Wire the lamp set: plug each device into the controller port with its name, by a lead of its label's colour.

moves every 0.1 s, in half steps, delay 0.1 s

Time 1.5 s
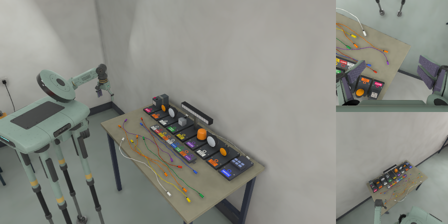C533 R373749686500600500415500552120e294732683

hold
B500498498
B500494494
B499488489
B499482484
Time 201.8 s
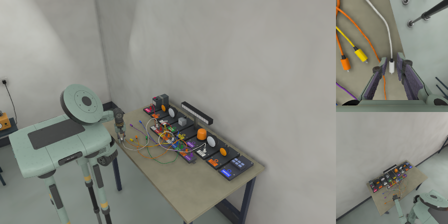C533 R402819644500600500404500471023e320766608

hold
hold
hold
hold
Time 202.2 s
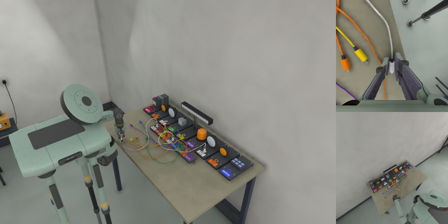C533 R402819644500600500404500471012e320766608

hold
hold
hold
R506484506
R512466514498498498500
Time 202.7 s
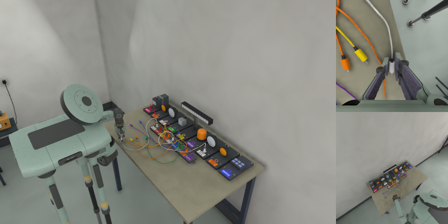C533 R402819644500600500404500471012e320766608

R517448523494494498500
R521436531488488496500
R531426539484482495500
R540420547482476493500
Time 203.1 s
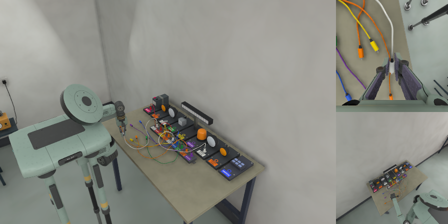C533 R407806650502600493406500465012e325761613

R548426554482476491500
R556432560482476489500
R564444564482474489500
R570456566482474489500e572484550
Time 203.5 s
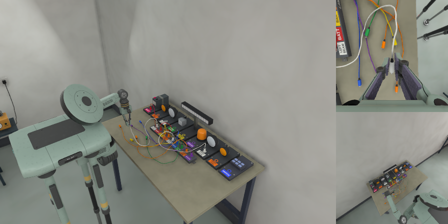C533 R418790662512597480414500449012e337755623

R576468567484474487500e574492547
R578476567485474484500e574502545
R584480565485474484500
R586484563485474482500
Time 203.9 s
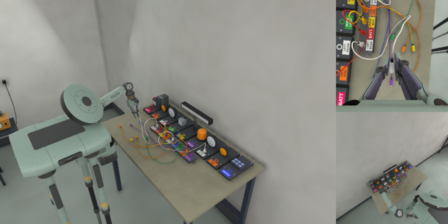C533 R432784674524593471424499435012e353753634

R590486559485474482500
R592488555485472482500
R596492549487472480500
R600496545489472478500
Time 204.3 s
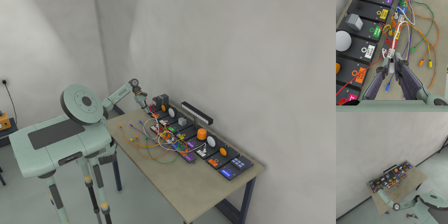C533 R454780688543584466440499420012e371756642

R602510543489472478500
R599526539489472478500
R589548533491472478500
R577564529493474478500e498554508
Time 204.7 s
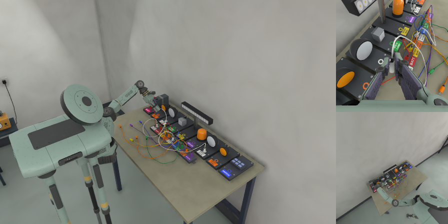C533 R473781696560574469454499411012e384762646

R563574524493476478500
R551576516495478482500
R538570511498484486500
R528558507500490492500
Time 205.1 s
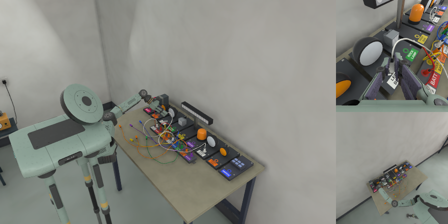C533 R488796701575563477471500404012e384774648

R518540505
R510524502
R504512500500500500500
R502504500
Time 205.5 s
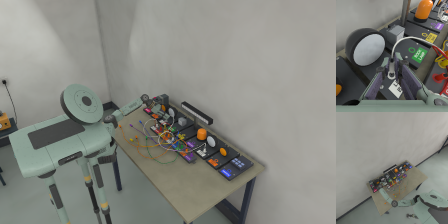C533 R493805702578560480475500403012e385781648

hold
hold
hold
R500508500
R502516500
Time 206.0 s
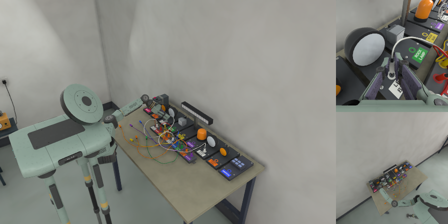C533 R493806702578560480475500403012e385781648

R502518500
R500514500
R498510500
R498510500
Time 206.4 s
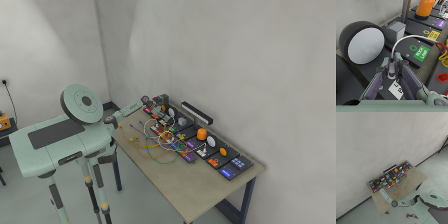C533 R493809702578560480475500403012e385783648

R498510500
R494508502
R490508502
R486508504
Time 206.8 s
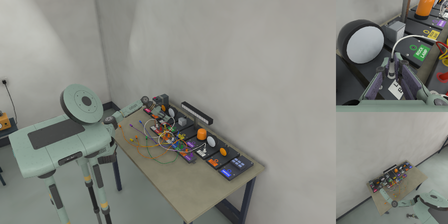C533 R493809702578559480475501403012e384783648

R482506507
R478506509
R478508509
R480510509
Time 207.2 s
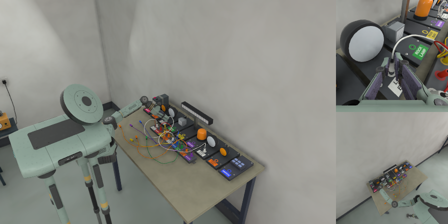C533 R491808702579558480474501403012e383784648

R484512507
R488512506
hold
R494512504
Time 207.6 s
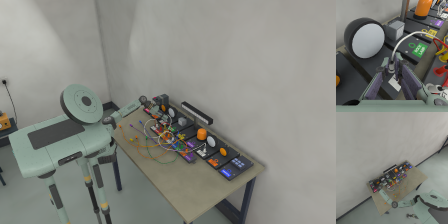C533 R489808703579558480475501403012e382784648

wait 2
R498516502
R498520502
R500526502
R500528502
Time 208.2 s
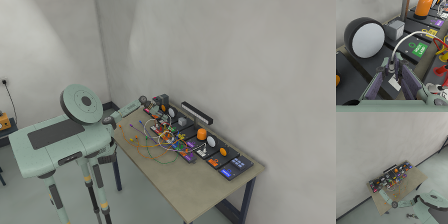C533 R489808703579558480475501403012e382784648

R500528502
R500526502
hold
hold
R500516502
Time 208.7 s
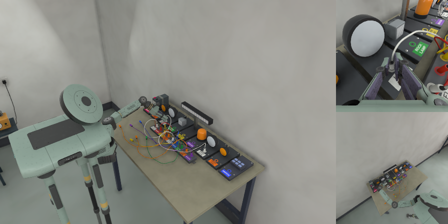C533 R489810703579558480475501403012e382785648

R500508502
R500502502
R500498502
R500496502
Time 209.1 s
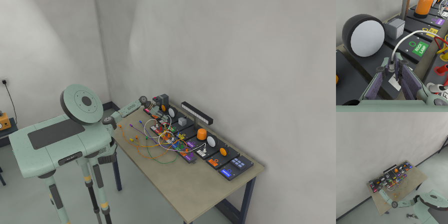C533 R489810703578559480475500403012e382784648

hold
hold
R500500500500500500500
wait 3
R500500500500500500512
hold
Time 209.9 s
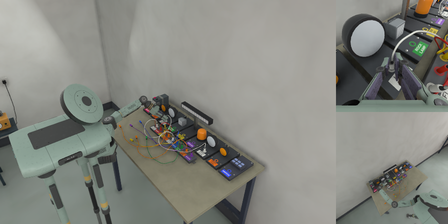C533 R489810703578560480475500403012e382783648

hold
hold
hold
hold
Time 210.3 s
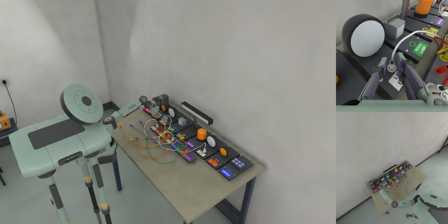C533 R489810703578560480475500403024e382783648

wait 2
R486486504
R472472507
R464452509502500502500
R464438507502504506500
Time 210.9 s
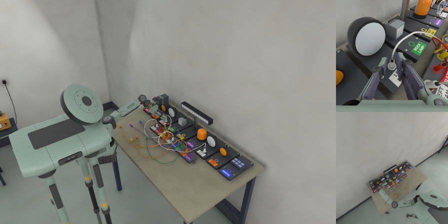C533 R486806704578560480475500403024e381782648

R462420503504512512500
R460414495507520520500
R445418486509524524500
R429432478509524524500
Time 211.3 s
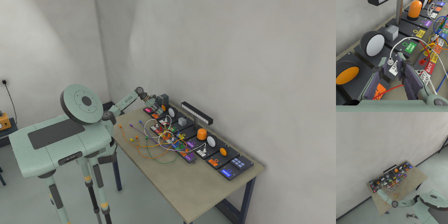C533 R477791705570567476467501406024e384770647

R413458479511524524500
R401476483513526526500
R402496489513524524500
R400508493513524524500
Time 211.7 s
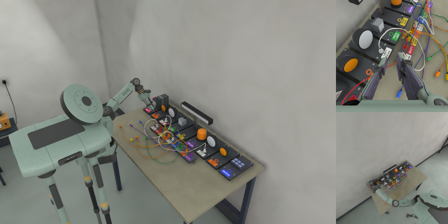C533 R459780701552580471450501413024e382758645

R398514494515526524500
R398516490517526523500
R399516483517524521500e435480476
R397520480517524521500e427482469
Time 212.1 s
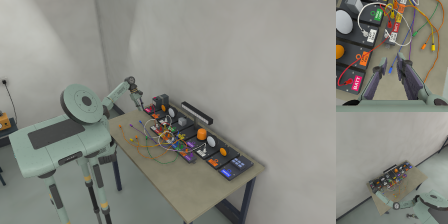C533 R440782699535590473437501422024e372755642

R397526480519524519500e423488467
R401532477519524517500e421494463
R407542477519524517500
R411552479521524517500
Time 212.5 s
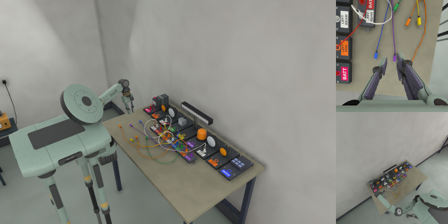C533 R415787694515597483423501437024e355752634

R425558483518522513500
R439560486516520511500
R456556490512514508500
R468550491508510506500
